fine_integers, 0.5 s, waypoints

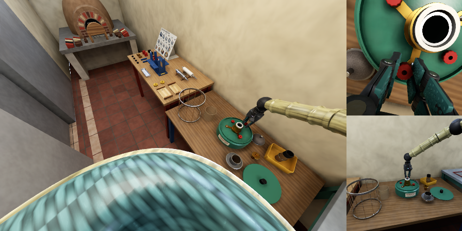R 873 -56 850, 0 0 -100, 31 95 0, 22. Base. Camera 106 48 1621, 46 40 -79, 66 -75 0
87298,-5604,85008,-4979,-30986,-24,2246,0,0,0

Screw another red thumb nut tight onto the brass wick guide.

87347,-3893,85152,6032,-30814,-27,1476,-4,0,0
